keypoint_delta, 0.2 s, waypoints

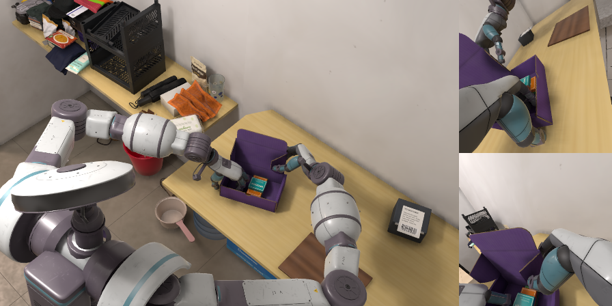R 223 1444 1145, -71 67 24, 32 1 95, 26, tips 20 33 153, 30 77 155, 6 81 154. L 40 1561 1118, -3 99 10, -100 -3 1, 60, tips 22 -17 153, 30 -98 154, 6 -98 154. Base. Camera 2486, 2 77 63, 100 -3 0

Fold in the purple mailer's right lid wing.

R495502506503500507498500494t502509498i500495498m500496499 L504514499485496502499503502t500500500i502485501m500500500 B500500500
